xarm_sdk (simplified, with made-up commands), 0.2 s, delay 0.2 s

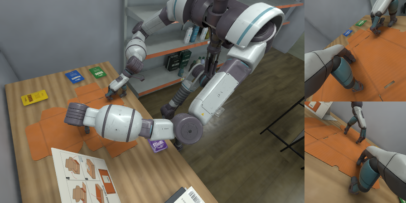R 521 -174 784, 13 1 -99, 99 5 13, 31, tips 24 23 134, 25 93 135, 8 54 93. L 749 -63 802, 1 0 -100, 7 100 0, 89, tips 21 -3 154, 28 -112 155, 5 -113 154. Base. Camera 804 499 1562, -46 -51 -73, -83 54 14
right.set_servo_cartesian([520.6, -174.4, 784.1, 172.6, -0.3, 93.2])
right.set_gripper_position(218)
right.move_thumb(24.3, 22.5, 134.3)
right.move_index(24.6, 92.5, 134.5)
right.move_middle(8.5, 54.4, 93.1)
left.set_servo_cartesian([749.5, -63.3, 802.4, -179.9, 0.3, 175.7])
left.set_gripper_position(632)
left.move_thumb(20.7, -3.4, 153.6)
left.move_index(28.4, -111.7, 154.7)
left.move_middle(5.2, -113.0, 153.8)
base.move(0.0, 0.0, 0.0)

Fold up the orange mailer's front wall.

right.set_servo_cartesian([527.0, -175.2, 789.1, 172.0, -0.3, 92.9])
right.set_gripper_position(186)
right.move_thumb(24.5, 27.2, 132.0)
right.move_middle(8.5, 54.4, 92.5)
left.set_servo_cartesian([748.8, -62.4, 792.8, -181.0, -0.1, 175.4])
left.set_gripper_position(645)
left.move_thumb(21.4, -3.1, 153.6)
left.move_index(29.7, -112.8, 155.0)
left.move_middle(5.8, -113.0, 154.0)
base.move(0.1, 0.1, 0.0)
